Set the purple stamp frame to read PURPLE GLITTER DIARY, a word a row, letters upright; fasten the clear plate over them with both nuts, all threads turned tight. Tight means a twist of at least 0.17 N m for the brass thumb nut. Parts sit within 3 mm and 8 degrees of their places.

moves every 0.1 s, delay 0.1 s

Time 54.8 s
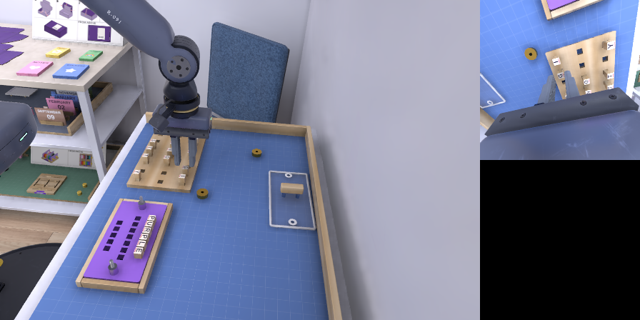C536 R474615400500600499400500506021e418493395

hold
hold
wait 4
R499506500
R498511500
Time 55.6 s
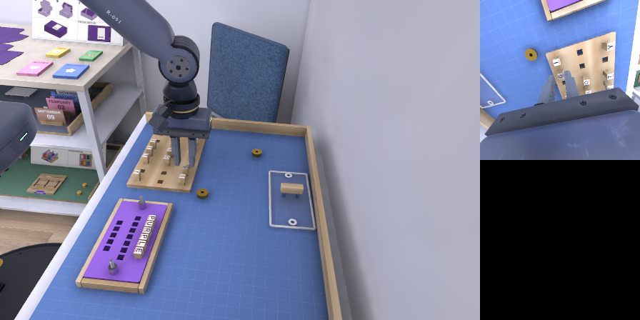C536 R474615400500600499400500506021e418494395

R498512500
R499510500
hold
hold
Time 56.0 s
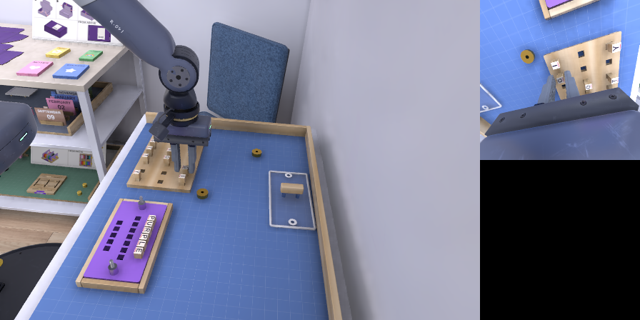C536 R474620400500600499400500506021e421496395

R500499499
R499500499500500500479
hold
R499499500
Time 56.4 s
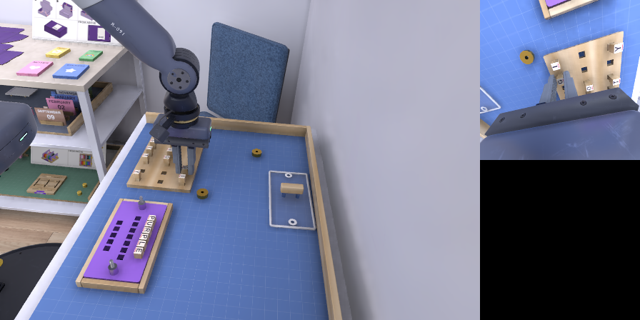C536 R474621400500600499400500506012e421496395

hold
R500494500
R499486499
R497476494
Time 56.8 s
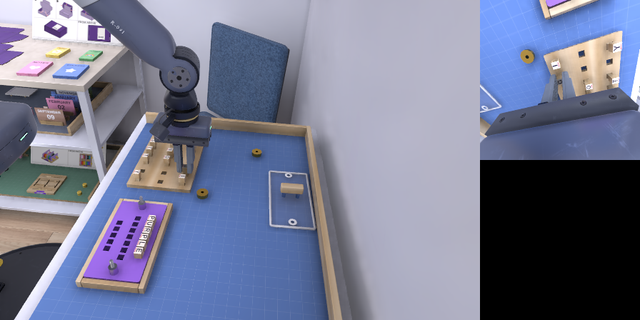C536 R474618400500600499400500506012e419495395

R493468486
R487469474
R481481462
R477492454
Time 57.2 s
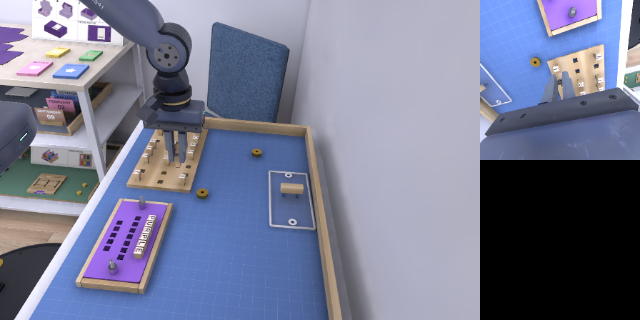C536 R469607389500600499400500506012e411486389

R476498451500500501500
R477501452
R478505455
R482509464
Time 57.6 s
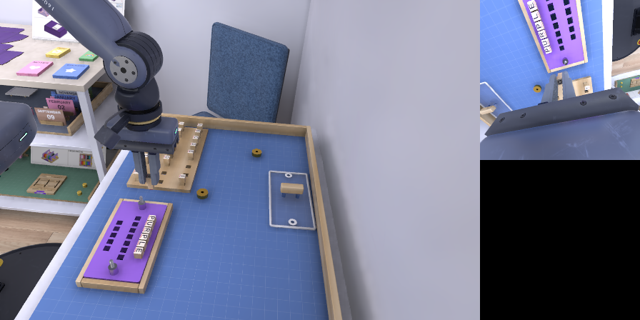C536 R459607369500600500400500506012e406483379

R489513478
R494512489500500500500
hold
R500500499
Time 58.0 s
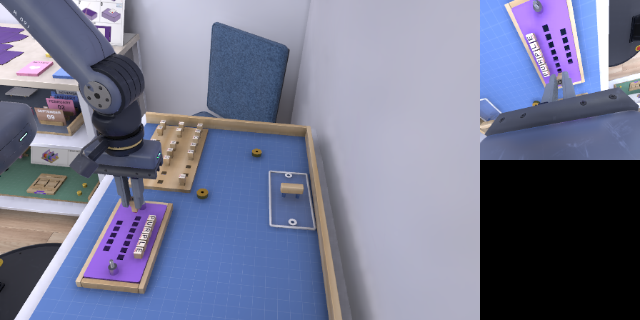C536 R456612363499600500400499506012e407485375

hold
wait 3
R499500501
hold
hold
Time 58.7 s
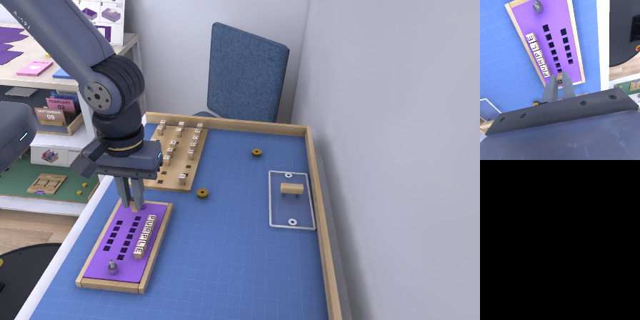C536 R456612363500600500400500506012e407485375

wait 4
R500505499
R501511498
R501512499
R500510500
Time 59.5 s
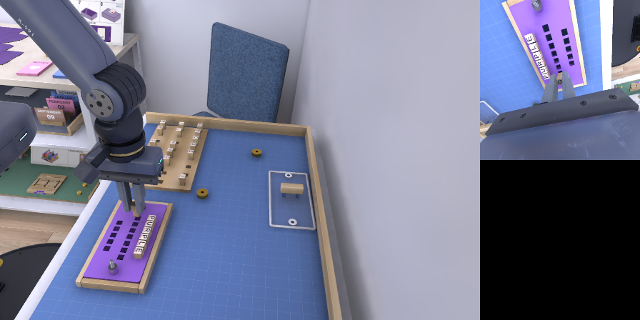C536 R457615363499600500400499506012e410487375

R499510500
R499510499
R499508499
R499506500
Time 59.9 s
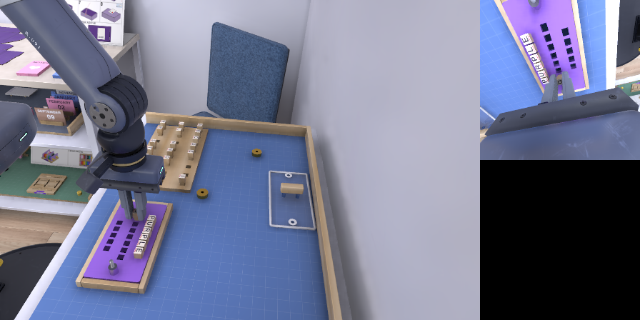C536 R457620363500600500400500506012e413490374

R499503500
hold
hold
R499500500500501500510
R499500500500501500509
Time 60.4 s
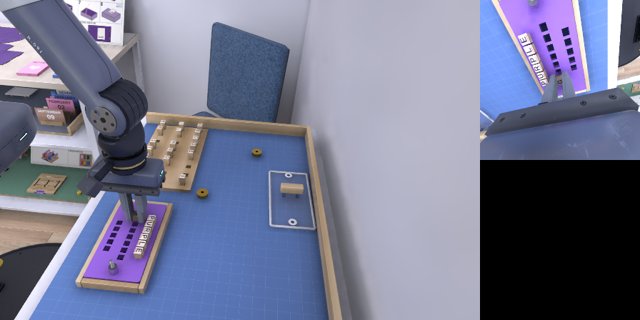C536 R457620363500600500400500507013e413490374

hold
hold
R500495500
R500488501
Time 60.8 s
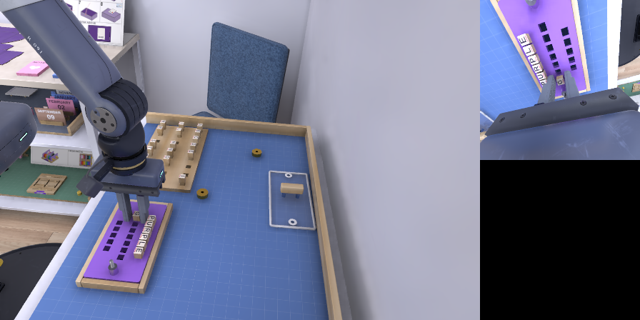C536 R457620363500600500400500507021e413490374

R500482510
R501479525
R503483538
R504491546
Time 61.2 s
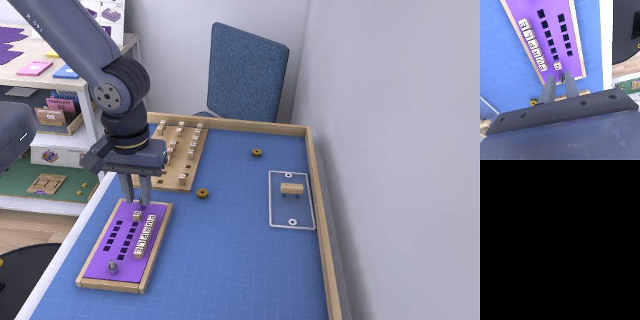C536 R458612372500600500400500507021e409485380

R503497549
R503499550
R504499550
R504500550
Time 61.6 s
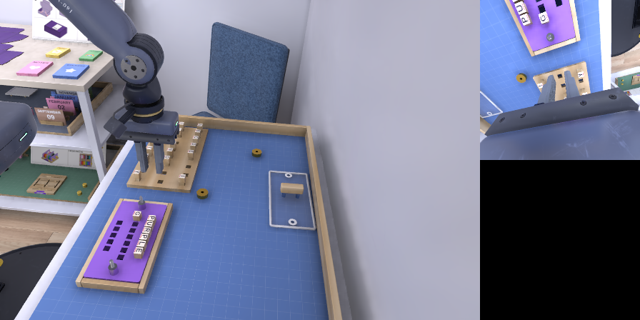C536 R460612394500600499400500507021e409485392

R504500549
R503500550500499500500
R504500550
R504500550
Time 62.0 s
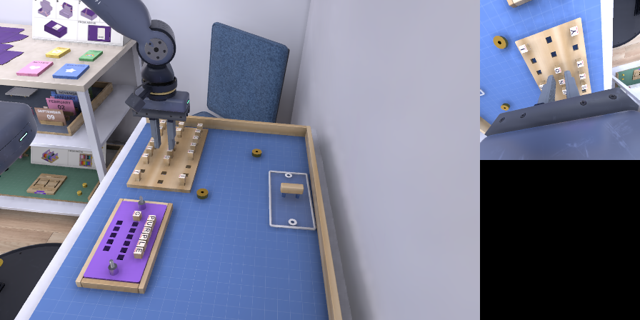C536 R462612416500600499400500506021e410487404

R504501548
R504502546
R502504537
R501507525
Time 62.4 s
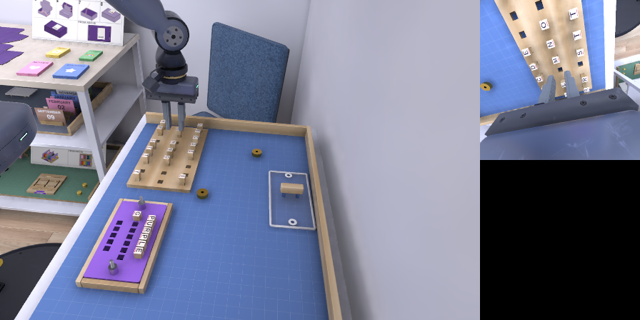C536 R464613436500600499400500506021e412492414

R501507512
R501503504
hold
hold
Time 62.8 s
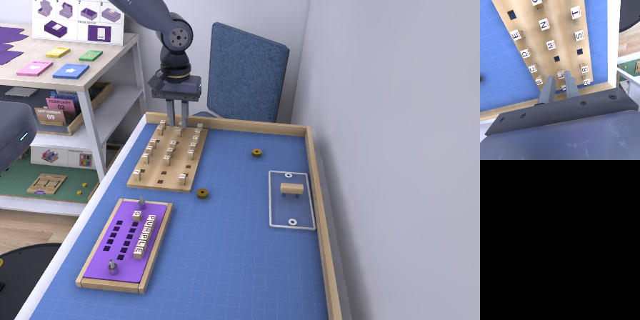C536 R465615440500600499400500506021e413494417

hold
hold
hold
R498499498
hold
hold
R500499499
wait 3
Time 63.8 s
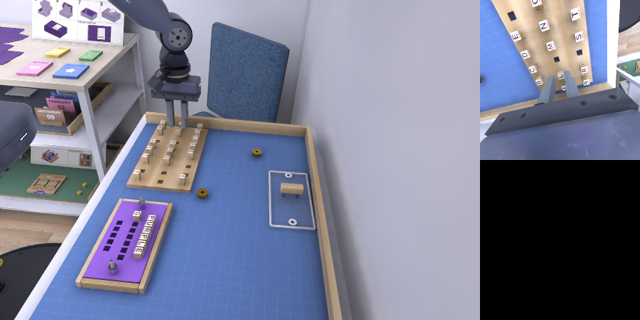C536 R464615439500600499400500506021e413493416

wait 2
R499505500
R499511500500500499500
R500513500
R499510499
R499505499
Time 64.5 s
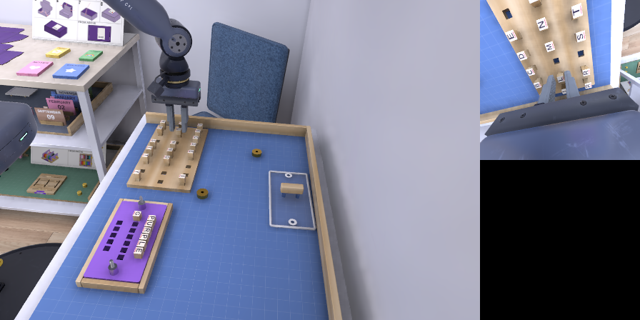C536 R465620439500600499400500506021e415496417

R499501499
hold
R499499499500500500479
hold
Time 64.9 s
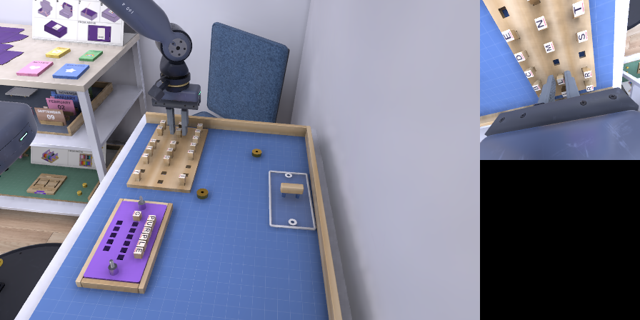C536 R464621439500600499400500506019e415496418

hold
hold
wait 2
R500494499
R500486500
